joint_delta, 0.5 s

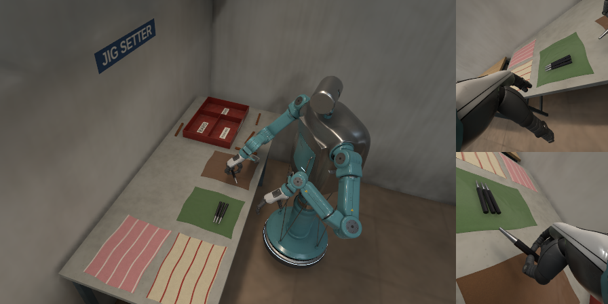R joints 41 12 -45 106 6 -94 47, 515 -68 72, 0 0 -100, 100 0 0, 2, tips 17 34 106, 18 58 108, 6 45 62. L joints 32 57 -23 139 42 -93 51, 426 271 162, 0 0 -100, -100 -1 0, 96, tips 15 12 123, 21 -106 124, 4 -106 125. Torso joints 295. Base. Camera 894 1074 1292, -21 -72 -66, -97 23 6

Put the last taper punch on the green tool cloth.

R500501501500501500499498t500505497i501493496m500499501 L501498499500499499500500 B568645386
